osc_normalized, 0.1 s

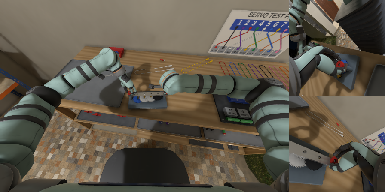R 477 -114 104, -1 1 -100, 95 -33 -1, 24, tips 13 21 104, 21 58 105, 5 58 106. L 467 92 103, 0 -1 -100, 54 84 -1, 22, tips 14 -21 105, 20 -55 106, 5 -56 105. Base. Head 1 48. Camera 142 3 548, 56 1 -83, 1 -100 0

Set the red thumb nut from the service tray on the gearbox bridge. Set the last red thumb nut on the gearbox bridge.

[0.000, -0.005, -0.001, 0.001, -0.002, 0.329, 0.17, 0.000, 0.000, 0.000, 0.000, 0.000, 0.000, 0.000, 0.000, 0.000, -0.002, -0.006, 0.001, -0.002, 0.000, 0.278, 0.35, -0.001, 0.018, -0.002, 0.001, -0.021, 0.000, 0.000, -0.015, 0.000, 0.000, 0.000, 0.000, 0.000, 0.000]
